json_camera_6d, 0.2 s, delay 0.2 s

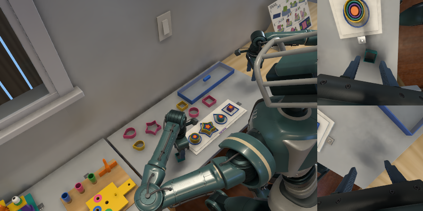R 487 -167 1309, 11 70 71, -5 -71 70, 71. L 89 194 1064, 11 69 71, 35 64 -68, 49. Base. Camera 963, -10 -69 -71
{"right": {"position": [0.487, -0.167, 1.309], "rotation": [-0.993, 0.112, 0.043, -0.050, -0.707, 0.705], "gripper": 0.071}, "left": {"position": [0.089, 0.194, 1.064], "rotation": [0.930, -0.327, 0.170, 0.351, 0.643, -0.681], "gripper": 0.049}, "base": [0.000, 0.000, 0.000]}

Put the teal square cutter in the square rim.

{"right": {"position": [0.487, -0.167, 1.309], "rotation": [-0.993, 0.112, 0.042, -0.050, -0.708, 0.705], "gripper": 0.071}, "left": {"position": [0.091, 0.208, 1.077], "rotation": [0.930, -0.326, 0.171, 0.351, 0.643, -0.681], "gripper": 0.049}, "base": [0.000, 0.000, 0.000]}
